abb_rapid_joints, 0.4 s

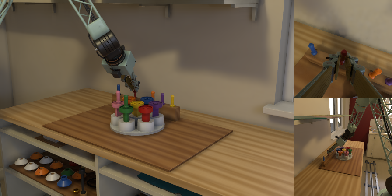R joints 48 27 122 83 41 -135, 677 -393 1014, 70 19 -69, 27 -96 0, 13. Torso joints 43. Base. Camera -573 -1493 1423, 75 61 -27, 63 -78 0
MoveAbsJ [48.0,27.1,122.1,83.1,40.6,-135.1], vmax, fine, tool0;
g_MoveTo 13.4;
Set_torso [42.9];
Set_base [0.0,0.0,0.0];

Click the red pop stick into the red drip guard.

MoveAbsJ [49.9,22.9,119.2,74.1,42.9,-125.1], vmax, fine, tool0;
g_MoveTo 0.0;
